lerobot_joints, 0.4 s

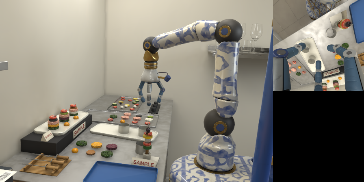R joints 2 -6 -22 112 -4 74 -56, 348 -153 234, -2 -3 -100, 84 54 -3, 61, tips 0 -47 147, 30 17 147, -30 17 147. Torso joints 504. Base. Camera 219 947 498, 17 -97 -20, -98 -18 4
{"j1.pos": 2.4, "j2.pos": -5.5, "j3.pos": -22.2, "j4.pos": 111.8, "j5.pos": -4.5, "j6.pos": 73.5, "j7.pos": -56.0, "grip.pos": 43, "thumb_x.pos": 0.0, "thumb_y.pos": -46.6, "thumb_z.pos": 146.7, "index_x.pos": 30.1, "index_y.pos": 17.4, "index_z.pos": 146.9, "middle_x.pos": -30.1, "middle_y.pos": 17.4, "middle_z.pos": 146.9, "t1.pos": 504.3, "forward.pos": 0.0, "left.pos": 0.0, "turn_left.pos": 0.0}

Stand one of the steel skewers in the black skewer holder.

{"j1.pos": -0.1, "j2.pos": 1.5, "j3.pos": -18.1, "j4.pos": 109.0, "j5.pos": -1.8, "j6.pos": 70.4, "j7.pos": -32.5, "grip.pos": 26, "thumb_x.pos": 0.0, "thumb_y.pos": -28.0, "thumb_z.pos": 146.8, "index_x.pos": 23.0, "index_y.pos": 13.2, "index_z.pos": 146.9, "middle_x.pos": -23.0, "middle_y.pos": 13.2, "middle_z.pos": 146.9, "t1.pos": 504.3, "forward.pos": 0.0, "left.pos": 0.1, "turn_left.pos": 0.0}
